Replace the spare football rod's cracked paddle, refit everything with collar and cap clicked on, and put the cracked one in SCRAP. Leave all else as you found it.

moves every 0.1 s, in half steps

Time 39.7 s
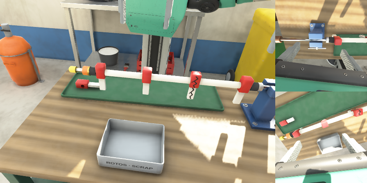C538 R509542376500600501596500472110e432499428 L607551357500600500404500528110e667512428

R497498503500500500460 L497498503
R492502503500504500460
R480510506500512500460 L500496503
R467518507500522500470
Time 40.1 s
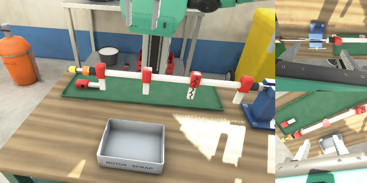C538 R506544376500600501594500466052e430500428 L607551357500600500404500528110e667512428

R455522508499530499500
R449526508499534499500 L497498503
R446530508500536500500
R448530507500536500500
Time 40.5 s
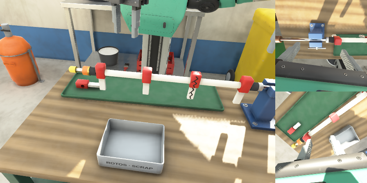C538 R495550378500600501582500442050e420502432 L607551357500600500404500528110e667512428

R449528508500536500500
R446528508500536500500
R446528508500534500500e462506521
R446528508500536500500
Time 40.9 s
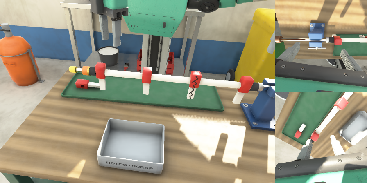C538 R483557379500600501563500422050e411504437 L607551357500600500404500528110e667512428

R448528510500536500500
R449528508500536500500
R448528507500536500500
R445530507500536500500
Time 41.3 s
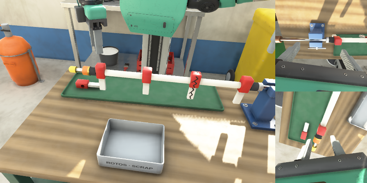C538 R472563380500600501539500408050e403506442 L607551357500600500404500528110e667512428

R446530508500534500500
R446528508500534500500
R446530508499536501500
R448528510499536501500e472508525
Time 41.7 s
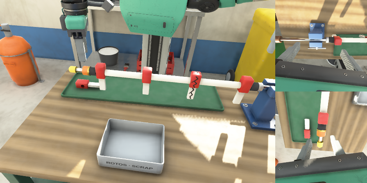C538 R460570382500600500512500401050e395510448 L607551357500600500404500528110e667512428

R449528508499536499500e474506525
R453534507499532499500e476514521
R460542506500526500500
R473548504500518500500
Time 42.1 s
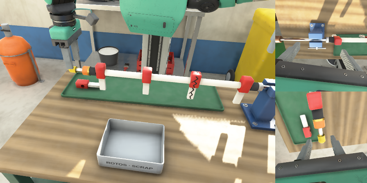C538 R451579383500600500490500401050e390512453 L607551357500600500404500528110e667512428

R487548504
R497534503
hold
R500500503
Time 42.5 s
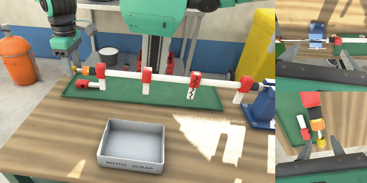C538 R451585383500600500488500401050e389516453 L607551357500600500404500528110e667512428

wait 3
R497498503
hold
R499496504
R499498504
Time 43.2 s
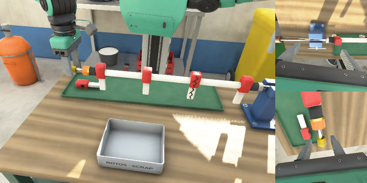C538 R450585383500600500488500401050e388516453 L607551357500600500404500528110e667512428

hold
hold
R499498501500500500460
R499498501500500500460
R500498503500500500460
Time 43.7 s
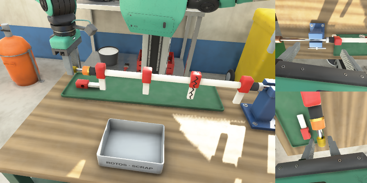C538 R450585383500600500488500401024e388516453 L607551357500600500404500528110e667512428

R500498503500500500476
R500498506
hold
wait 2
R486498506
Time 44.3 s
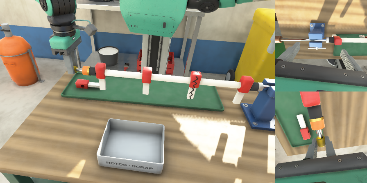C538 R450585383500600500489500401021e388516453 L607551357500600500404500528110e667512428

R470498507
R450498515
R450498524
R473500538
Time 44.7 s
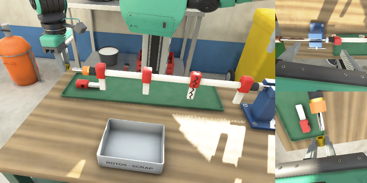C538 R441585387501600500488500401021e384517459 L606551358500600500404500528110e667512428

R501502552
R534510559e494494511
R558520555
R575528538
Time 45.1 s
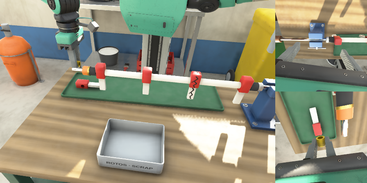C538 R451588398500600500488500401021e382516462 L607551358500600500404500528110e667512428

R588534523
R590538514
R588542514e551510438
R575552513
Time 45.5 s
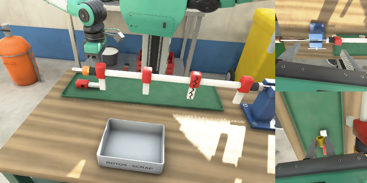C538 R470597401500600500488500401021e391518449 L607551357500600500404500528110e667512428

R557564509
R531566506
R511560503
R500544503
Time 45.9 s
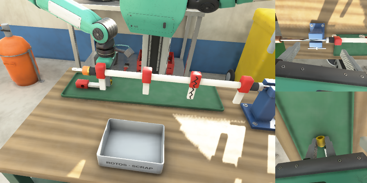C538 R476611402500600500488500401021e397526442 L607551357500600500404500528110e667512428

R499526504
R500510503
hold
hold
hold
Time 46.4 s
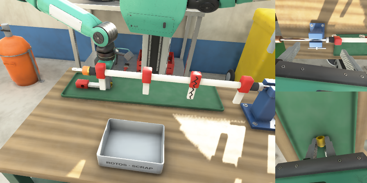C538 R476613402500600500488500401021e397528441 L607551357500600500404500528110e667512428

R499500501
hold
hold
hold
R499498501
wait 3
R500498503500500500512
hold
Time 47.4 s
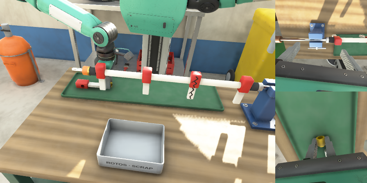C538 R476613402500600500488500401031e397528441 L607551357500600500404500528110e667512428

hold
hold
hold
hold
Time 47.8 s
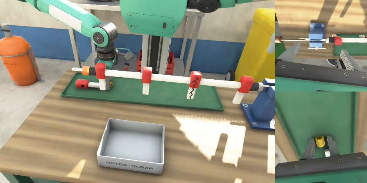C538 R476613402500600500488500401033e397528441 L607551357500600500404500528110e667512428

hold
R499480501500500500509
R499458501
R500434503
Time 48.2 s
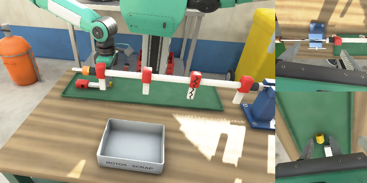C538 R476607402500600500488500401042e397525442 L607551357500600500404500528110e667512428

R500416503
R493404499
R486402491e494450520
R472410480
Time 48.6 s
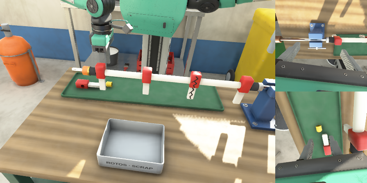C538 R474586400500600500488500401042e395515446 L607551357500600500404500528110e667512428

R459422467
R444444455
R434468447
R435488446
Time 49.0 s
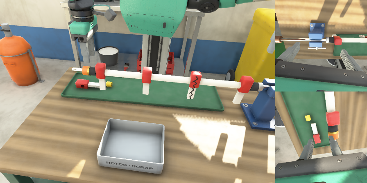C538 R462576389500600500488501401042e392512451 L607551357500600500404500528110e667512428

R449506455
R476524467499500501500e506512489
R503536477e514512480
R520538489
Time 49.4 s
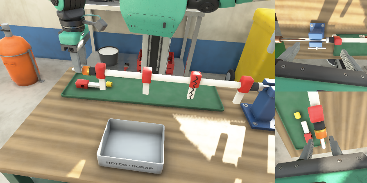C538 R458582382500600500488500401042e392514449 L607551357500600500404500528110e667512428

R524532496
R514518500
hold
hold
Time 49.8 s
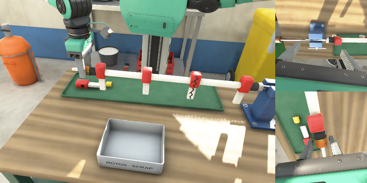C538 R461586382500600500488500401042e394516446 L607551357500600500404500528110e667512428

hold
R500498503500500500460
R500498503500500500460
R500498503500500500464
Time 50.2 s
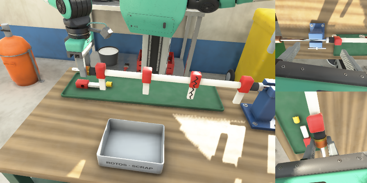C538 R461586382500600500488500401030e394516446 L607551357500600500404500528110e667512428

hold
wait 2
R483500506
R465500507
R432500511
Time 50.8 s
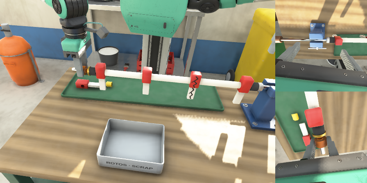C538 R457586382500600500488500401030e392517448 L607551357500600500404500528110e667513428

R421498514
R425500518
R441500531e466504542
R474498551e473498538
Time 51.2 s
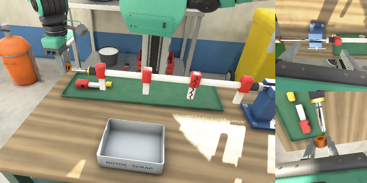C538 R442586388500600500488500401030e384518459 L607551357500600500404500528110e667512428

R513500564e482492530
R554506560
R585510546
R600514527
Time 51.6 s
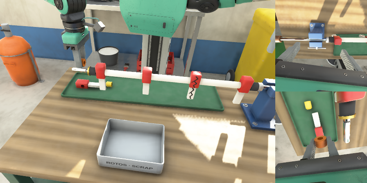C538 R456588399499600500488500401030e384517459 L607551358500600500404500528110e667512428

R606516516
R607520512
R605528512e562504432
R583550510e555516442
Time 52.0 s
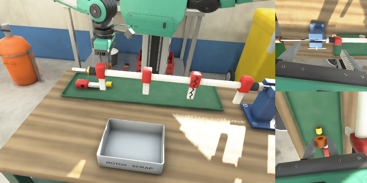C538 R479594401499600500488500401030e396517444 L607551357500600500404500528110e667512428

R558570507e545536452
R530576504e526542469
R508572503e511538483
R500554503
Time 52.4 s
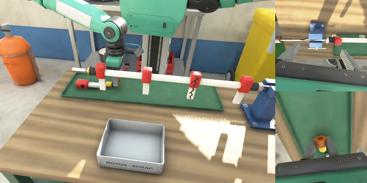C538 R485610401500600501488501401030e403525436 L607551357500600500404500528110e667512428

R499534501
R499514501
R497504503
hold
hold
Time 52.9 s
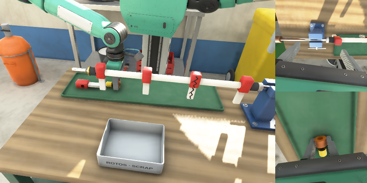C538 R485613401500600500488500401030e403528436 L607551357500600500404500528110e667513428

R499500501500500500513
hold
hold
hold
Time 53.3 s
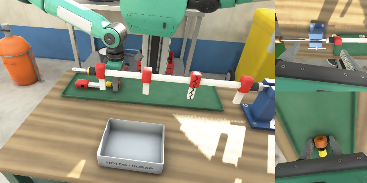C538 R485613401500600500488500401043e403528436 L607551357500600500404500528110e667513428

hold
hold
hold
hold
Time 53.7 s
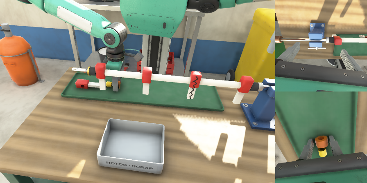C538 R485613401500600500488500401043e403528436 L607551357500600500404500528110e667513428

R499474504
R499446504
R499420501
R499404501499500499500
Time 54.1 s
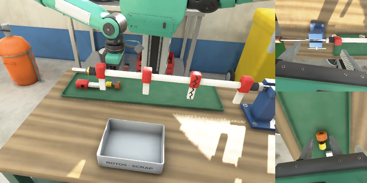C538 R485603401500600500488500401043e402522437 L607551357500600500404500528110e667513428

R494396497
R486396489e494446520
R473402479
R462412467
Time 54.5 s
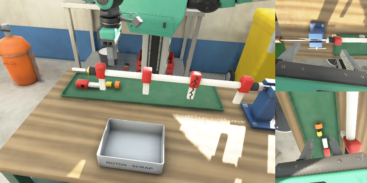C538 R482581398500600500488500401043e400511443 L607551357500600500404500528110e667512428

R448430450
R438452440
R441484443
R449512452
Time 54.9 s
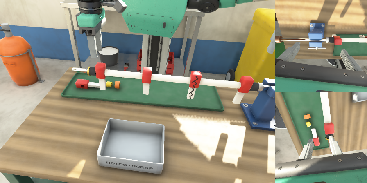C538 R470570386501600500488500401043e397510446 L607551357500600500404500528110e667512428

R466544472e497522494
R483564486
R493564496
R497548500
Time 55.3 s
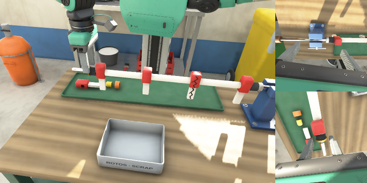C538 R465582381500600500488500401043e396515445 L607551357500600500404500528110e667512428

R499528504
hold
hold
hold
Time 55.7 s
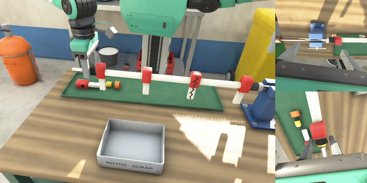C538 R465586382500600500488500401043e396517444 L607551357500600500404500528110e667512428

R499498501500500500460
R499498501500500500460
R499498501500500500461
hold
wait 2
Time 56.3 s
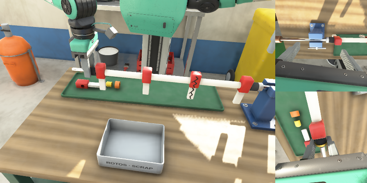C538 R465586381500600500488500401031e396517444 L607551357500600500404500528110e667512428

R475498506
R446498508
R421498511
R405500515e455504551
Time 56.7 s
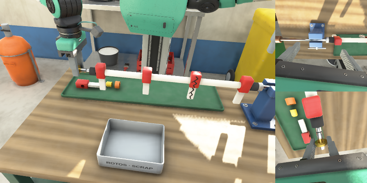C538 R452586383500600500488500401031e390518450 L607551357500600500404500528110e667512428

R409500525
R429498537
R467498552
R508500562
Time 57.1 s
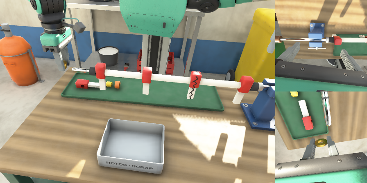C538 R441586392500600499488500401031e381519463 L607551358500600500404500528110e667512428

R551504554
R582508537e526488466
R599512520e544488442
R607510512
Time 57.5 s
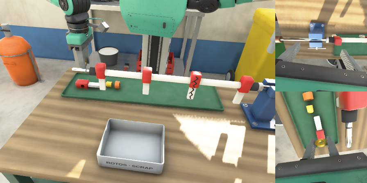C538 R459588399500600500488500401031e385517457 L607551357500600500404500528110e667513428

R607512509
R606512507
R605518509
R599528509e571508435
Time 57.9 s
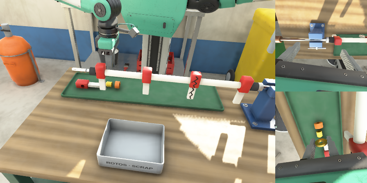C538 R483592400500600500488500401031e399518442 L607551357500600500404500528110e667513428

R576550506e558520448
R552570504e548536458
R525576503
R507568501
